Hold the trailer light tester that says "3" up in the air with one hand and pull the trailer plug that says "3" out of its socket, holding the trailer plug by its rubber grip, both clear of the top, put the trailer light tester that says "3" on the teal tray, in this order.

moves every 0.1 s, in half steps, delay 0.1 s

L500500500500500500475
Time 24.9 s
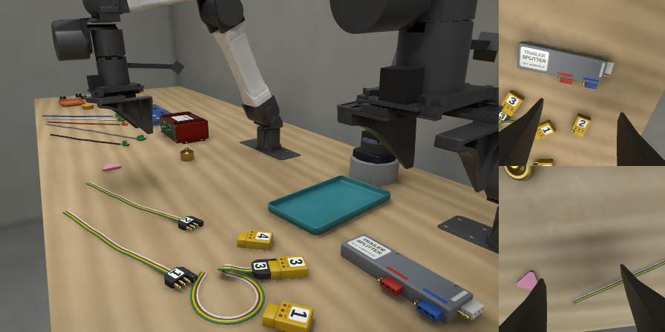C520 R443550445503600501555499416075 L549538341500600501555501416075

L495504503499502503500
L485510507499506506500
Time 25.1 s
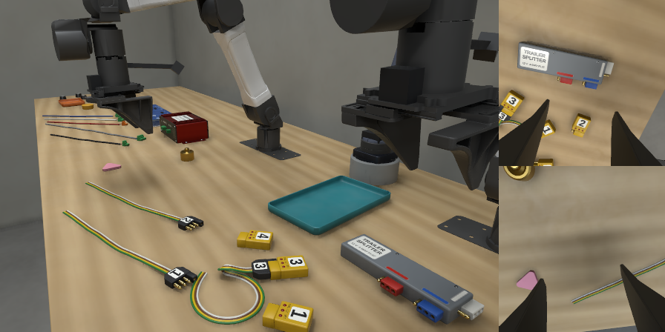C520 R443550445503600501555499416075 L549538341500600501554501416050

L471522513496514509500
L455532523493522516500
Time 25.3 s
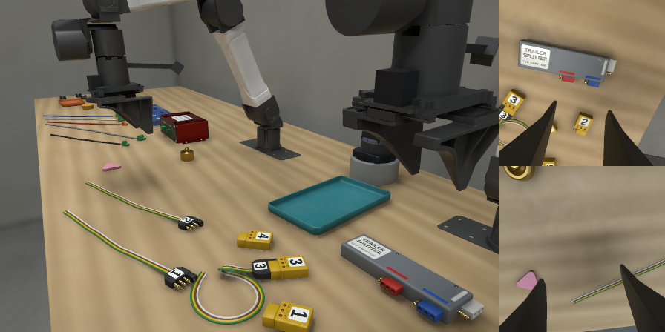C520 R443550445503600501555499416075 L546540342497600500551501414050

L442540531492528521500
L436544533491530524500
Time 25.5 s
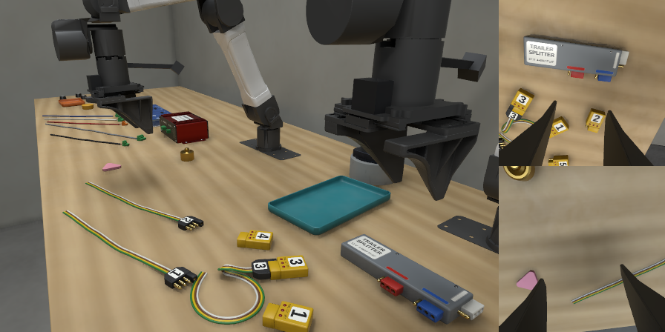C520 R443550445503600501555499416075 L541544344491600497544502410050

L431548533493532526500
L433548532493532526500
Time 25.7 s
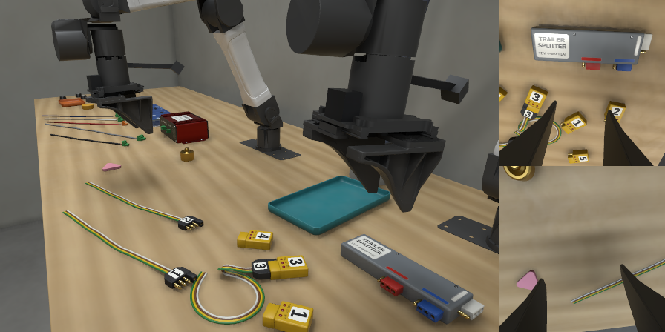C520 R443550445503600501555499416075 L534549347482598496534502406050

L436546533491532524500
L437546532491530524500
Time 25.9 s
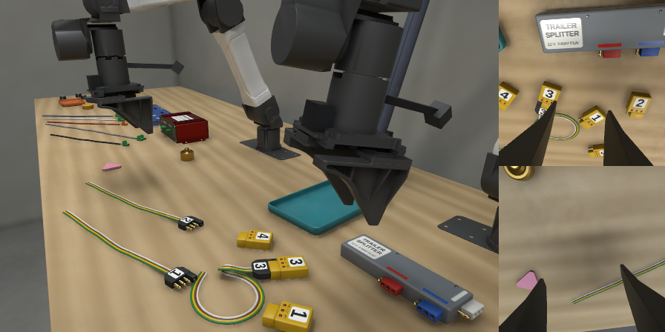C520 R443550445503600501555499416075 L527553350473596495524502403050

L444550528493526519500
L458556519496520512500
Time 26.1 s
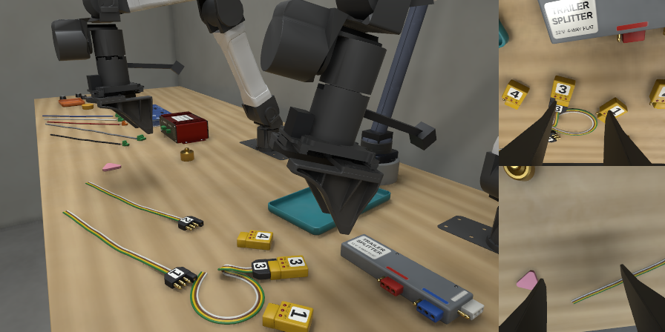C520 R443550445503600501555499416075 L521557353465594495515501401050

L474554511
L490544506500506500500
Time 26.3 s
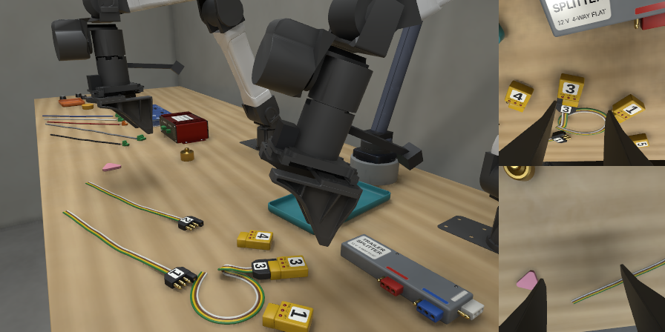C520 R443550445503600501555499416075 L518562354462593496511500401050

L496530505
hold
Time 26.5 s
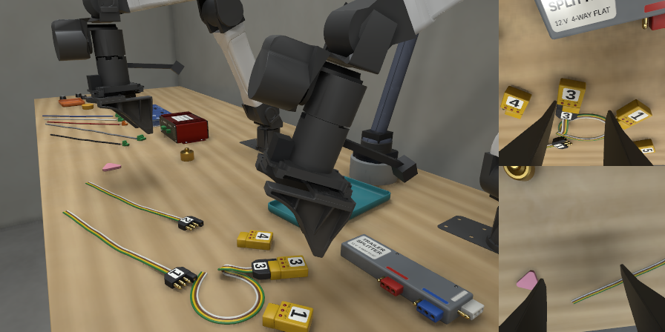C520 R443550445503600501555499416075 L517564354462592496511500401050

hold
hold
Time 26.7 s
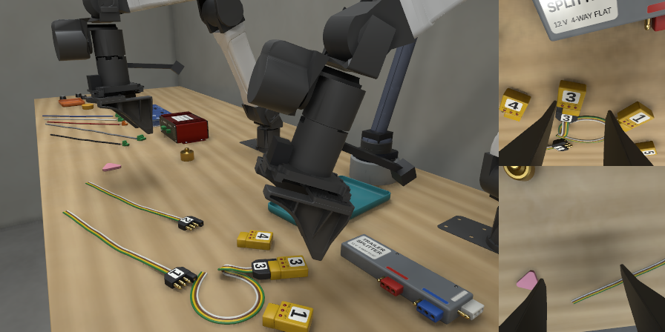C520 R443550445503600501555499416075 L517565354462592496511500401050

L499514506500502500500
L495522510501502502500
L492530514502500503500
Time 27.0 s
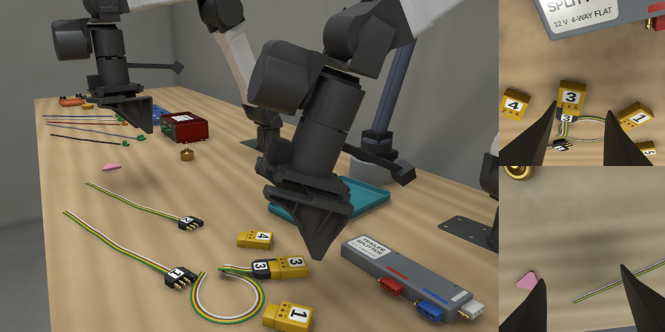C520 R443550445503600501555499416075 L517565355461592496510500401050

L491536515
L489538512501500502500
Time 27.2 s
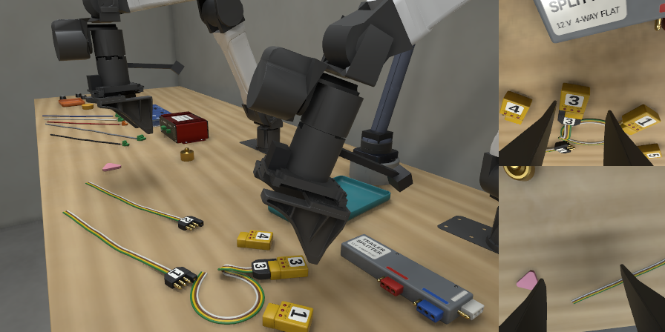C520 R443550445503600501555499416075 L516568356460592496511501401050

L489536509
L493530504500500500500
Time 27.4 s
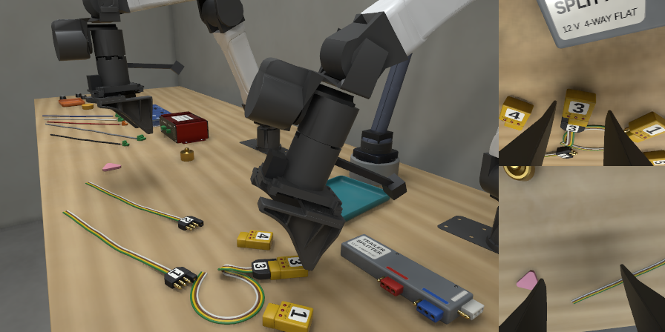C520 R443550445503600501555499416075 L514571357459591497510501401050

L497524502500498500460
L500516500499498498460
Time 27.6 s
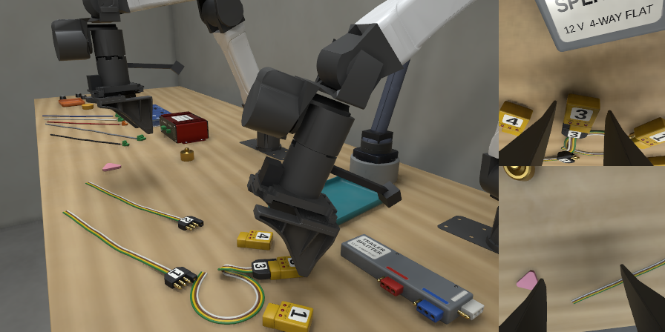C520 R443550445503600501555499416075 L513573357458591497510501401049

L500512500501500497461
L502510499501500497500
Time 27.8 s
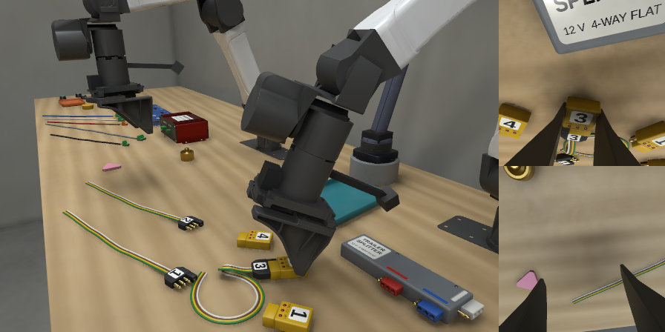C520 R443550445503600501555499416075 L513574357458591497511501401031

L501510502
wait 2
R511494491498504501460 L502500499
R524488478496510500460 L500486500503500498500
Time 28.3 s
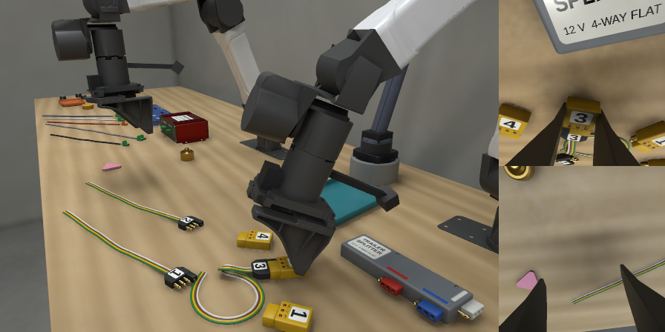C520 R443550445503600501555499416071 L513574357458591496511501401031

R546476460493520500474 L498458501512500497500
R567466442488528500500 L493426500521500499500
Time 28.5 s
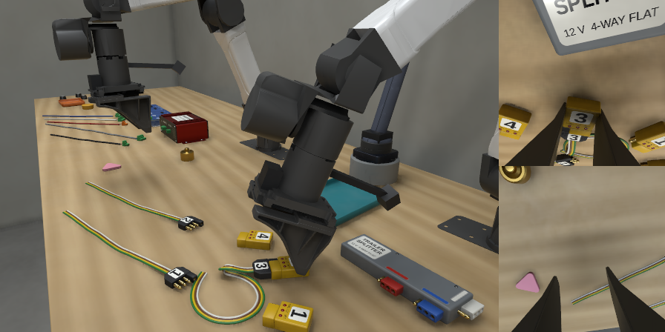C520 R446549442503600500551498414035 L514573357460592498511502401031

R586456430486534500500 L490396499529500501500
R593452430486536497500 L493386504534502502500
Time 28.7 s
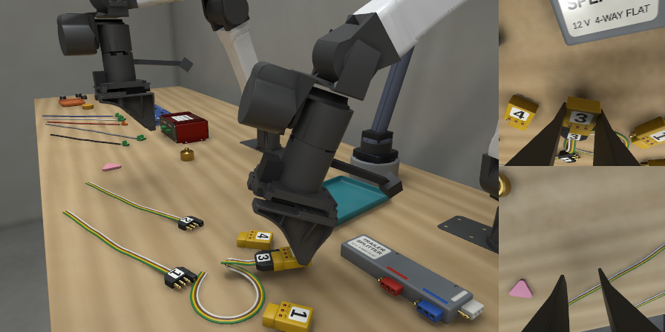C520 R452546436503600496541495409033 L514566357462592505511510401032

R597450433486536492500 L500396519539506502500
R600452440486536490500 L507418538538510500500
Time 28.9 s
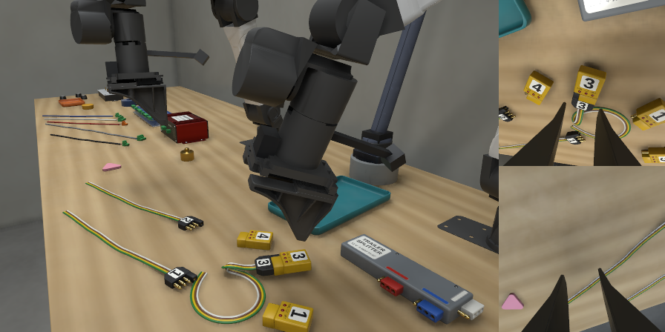C520 R461542429503600490530490405033 L513555358462591517510523403014

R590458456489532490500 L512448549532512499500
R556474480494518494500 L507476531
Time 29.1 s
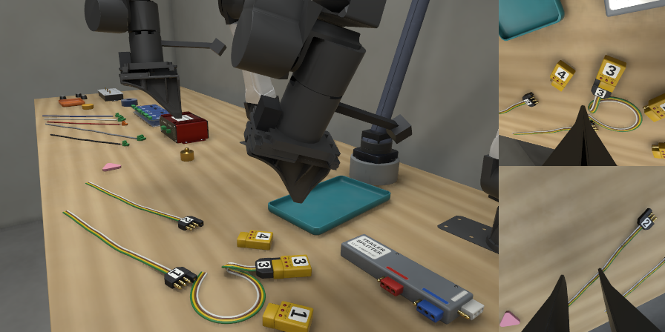C520 R470537423505599485518485403033 L514548362463588530507535406000

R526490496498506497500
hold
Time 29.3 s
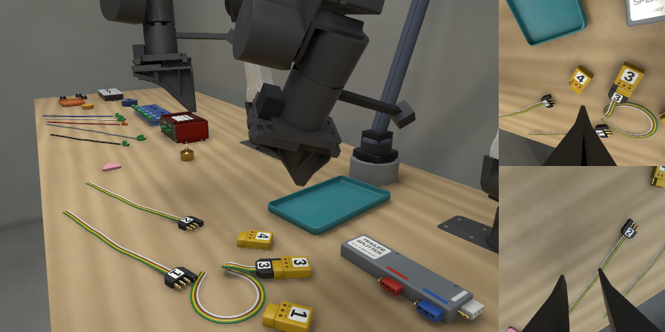C520 R474536421505598483513483402033 L515547364464587534506539408000

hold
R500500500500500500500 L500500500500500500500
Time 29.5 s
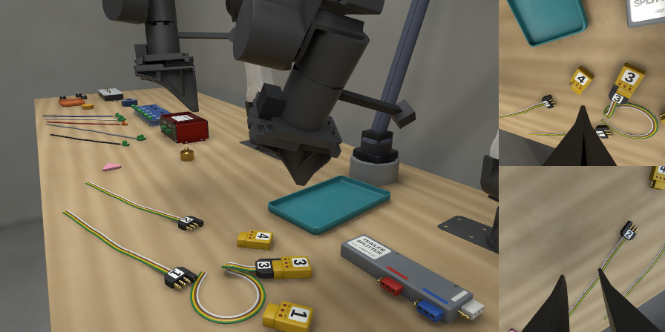C520 R474536421505599484513483402033 L515547364464587534506539408000

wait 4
L500500500500500500540
L499506498496500498540
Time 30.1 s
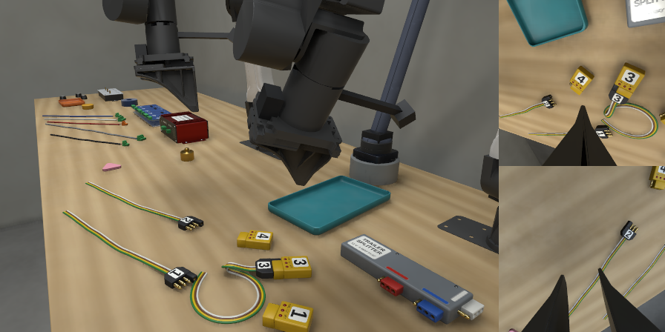C520 R474536421505599484513483402033 L515547364464587534506539408011

L500516496491502496538
L499530487483502492500
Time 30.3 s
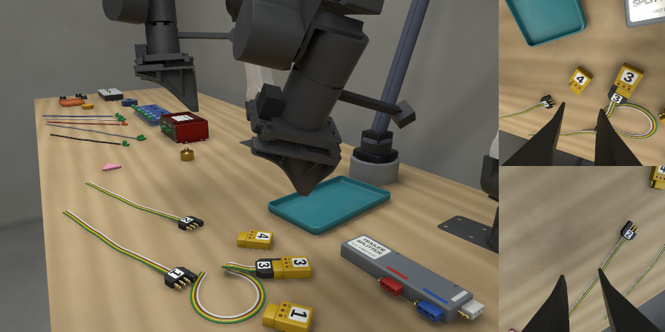C520 R474536421505599484513483402033 L515548364465588532506536407049

L499544479475504487500
L500556477471506483500
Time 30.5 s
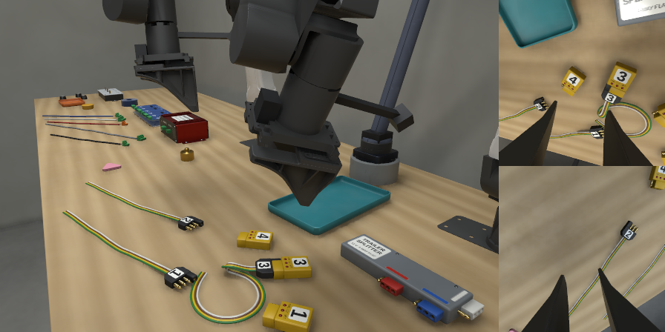C520 R474536421505599484513483402033 L515551362468591525506529404049

L500558477468506482500
L500558477466506483500
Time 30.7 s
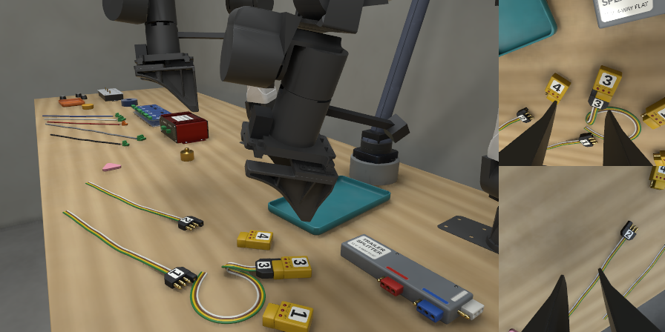C520 R474536421505599484513483402033 L515557360474595516506518402049

L501554478469504484500
L502544485478504488500
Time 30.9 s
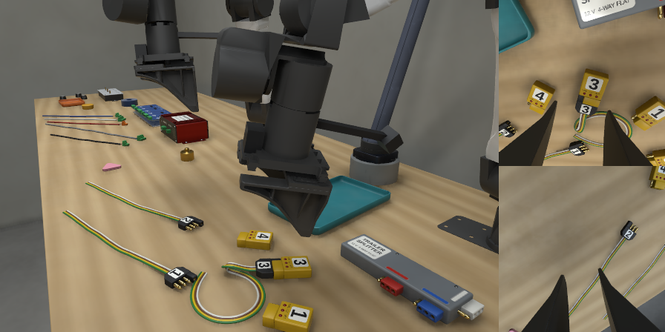C520 R474536421505599484513483402033 L514561357479597506505507400049

L504532491485504491500
L504520495
